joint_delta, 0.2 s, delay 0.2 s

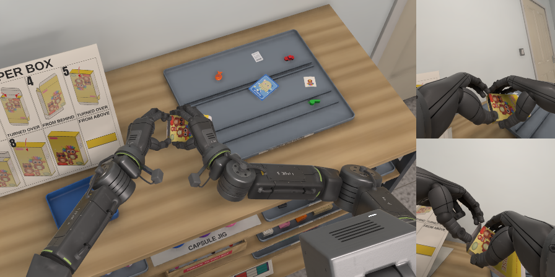R joints 46 24 -60 110 -24 -68 97, 612 -20 144, 75 34 -57, 67 -34 66, 56, tips 13 5 104, 18 74 106, 3 73 105, -10 73 102, -23 75 92. L joints 88 42 -98 96 45 -3 75, 605 8 168, 16 -74 -66, -77 32 -55, 37, tips 13 -14 105, 20 -64 106, 5 -64 106, -8 -34 56, -18 -33 50. Torso joints 680. Base. Camera 12 292 1182, 44 -30 -85, -51 -86 3

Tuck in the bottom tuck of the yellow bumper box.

R500500500500499500500485t501522498i499487500m501494499r500497500l500500500 L436514627551480271619484t500493500i500510500m500510500r500501500l500500500
